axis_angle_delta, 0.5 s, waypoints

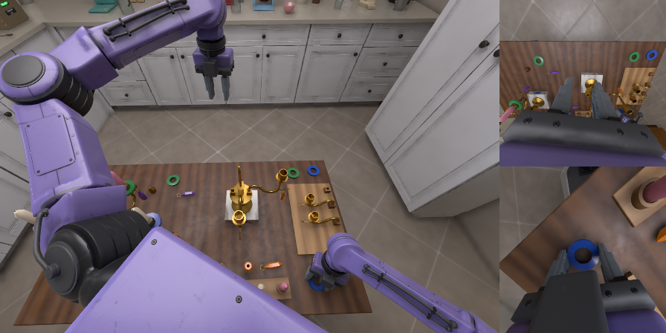R 275 -132 17, -25 -1 -97, -3 100 0, 55. L 521 362 405, -1 0 -100, 34 -94 0, 35. Base. Head 29 54. Camera 114 35 746, 51 28 -81, 48 -88 0

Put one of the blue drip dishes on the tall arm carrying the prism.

right position: 1.6 2.1 7.1; rotation: -0.01 0.03 -1.00 11.1; gripper: 4.5
left position: 0.0 0.0 0.0
base: 0.0 0.0 0.0
head: -0.1 0.0
